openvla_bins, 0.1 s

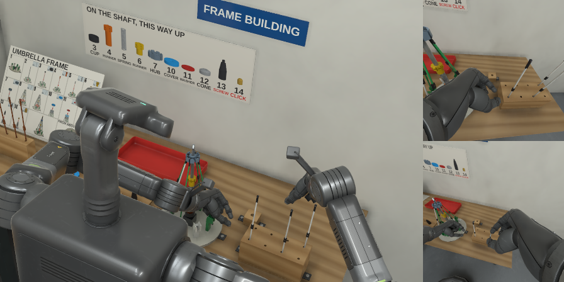R 190 131 1304, -48 52 70, 51 -48 71, 5, tips 15 33 124, 15 61 126, 6 43 74, -10 40 66, -22 39 60. L 47 217 1546, 60 73 33, -23 55 -80, 6, tips 16 -32 125, 16 -62 126, 6 -44 74, -10 -40 66, -22 -39 60. Base. Camera 1247, 6 -80 -59

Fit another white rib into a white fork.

128 128 128 128 128 128 12 128 128 128 128 128 128 128 128 128 128 128 128 128 128 128 138 129 129 128 132 129 16 128 128 128 128 128 128 128 128 128 128 128 128 128 128 128 128 128 128
